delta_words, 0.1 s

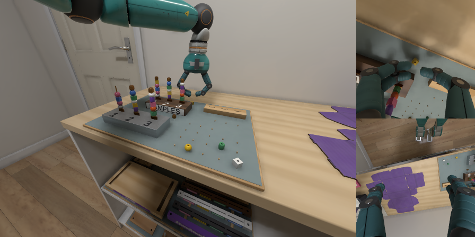R 292 -195 35, 0 100 0, -83 0 56, 126, tips 0 -75 146, 12 74 147, -12 74 147. L 58 147 450, -4 100 -1, 99 4 -10, 15, tips 0 17 129, 12 -15 130, -12 -16 131. Base. Head 34 29. Camera 193, 0 48 88, 100 0 0

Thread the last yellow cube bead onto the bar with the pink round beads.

R right 0i500500500m500500500 L down 8 away 1 cw 1 close 1t500501500i500500500m500500500
